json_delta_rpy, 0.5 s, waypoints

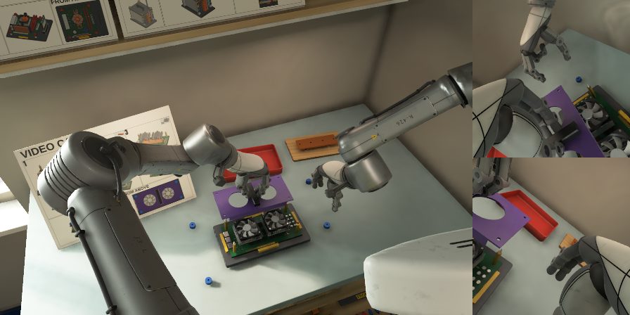R 568 -185 923, 0 0 -100, 100 1 0, 73, tips 11 6 134, 26 95 135, 7 95 135, -11 43 71. L 624 10 951, -1 0 -100, 0 100 0, 10, tips 16 -37 133, 26 -64 135, 7 -64 134, -11 -47 60. Base. Camera 33 223 1734, 67 -19 -72, -31 -95 -3

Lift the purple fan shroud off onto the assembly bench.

{"right": {"position": {"x": 0.6, "y": 0.2, "z": -0.4}, "thumb": {"thumb_x": 0.1, "thumb_y": 0.5, "thumb_z": -0.1}, "index": {"index_x": 0.0, "index_y": 0.2, "index_z": 0.0}, "middle": {"middle_x": 0.0, "middle_y": 0.2, "middle_z": 0.0}, "ring": {"ring_x": 0.0, "ring_y": 0.0, "ring_z": 0.1}}, "left": {"position": {"x": 78.4, "y": 6.1, "z": -63.9}, "rotation": {"roll": -0.5, "pitch": 0.3, "yaw": 0.1}, "grip": 0.00, "thumb": {"thumb_x": 1.5, "thumb_y": -25.0, "thumb_z": -10.0}, "index": {"index_x": -2.4, "index_y": 13.8, "index_z": -5.1}, "middle": {"middle_x": 0.0, "middle_y": 11.0, "middle_z": -4.0}, "ring": {"ring_x": 0.0, "ring_y": 0.7, "ring_z": 0.3}}, "base": {"forward": 0.0, "left": 0.1, "turn_left": 0.0}}
